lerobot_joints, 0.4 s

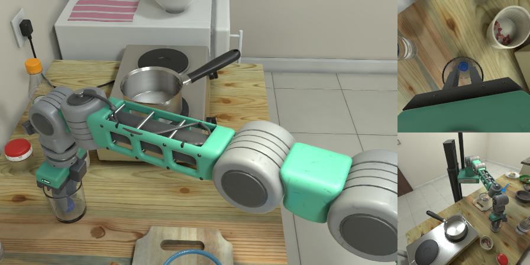R joints 70 75 5 22 1 68 -9, 309 -685 42, 6 -17 -98, -88 -48 3, 28. Torso joints 467. Camera 509 -37 771, -51 -55 -66, -74 68 0
{"j1.pos": 69.9, "j2.pos": 74.8, "j3.pos": 4.7, "j4.pos": 22.4, "j5.pos": 0.5, "j6.pos": 67.5, "j7.pos": -9.2, "grip.pos": 25, "t1.pos": 467.4}

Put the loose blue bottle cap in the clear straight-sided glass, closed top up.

{"j1.pos": 70.1, "j2.pos": 70.8, "j3.pos": 4.7, "j4.pos": 23.8, "j5.pos": -0.2, "j6.pos": 69.7, "j7.pos": -8.6, "grip.pos": 25, "t1.pos": 467.5}
